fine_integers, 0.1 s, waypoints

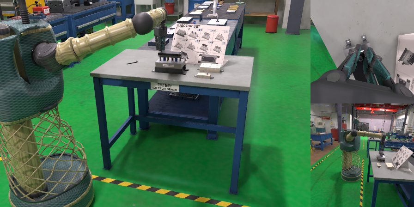R 835 -274 159, 0 6 -100, 100 -7 0, 18. Base. Camera -621 -1765 706, 62 66 -42, 72 -69 -3
83461,-27406,15938,-22696,-21088,-719,1792,0,0,0

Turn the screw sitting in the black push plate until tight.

83047,-27382,15929,-19124,-24282,-604,1793,0,1,-4
